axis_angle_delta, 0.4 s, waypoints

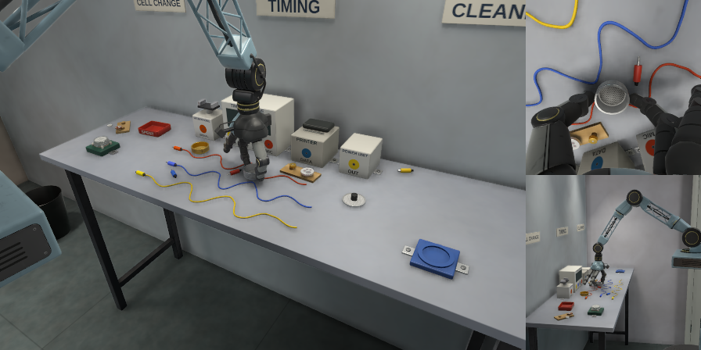R 752 71 30, 0 0 -100, 35 94 0, 58, tips 0 -44 176, 30 125 157, 0 38 178, -30 125 157. Camera 83 -614 578, 62 59 -52, 67 -74 -5

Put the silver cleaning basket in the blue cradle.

position: 0.0 0.0 0.0; gripper: 4.0; thumb: 0.0 0.9 -0.2; index: 0.0 -0.8 0.7; middle: 0.0 -1.4 -0.3; ring: 0.0 -0.8 0.7
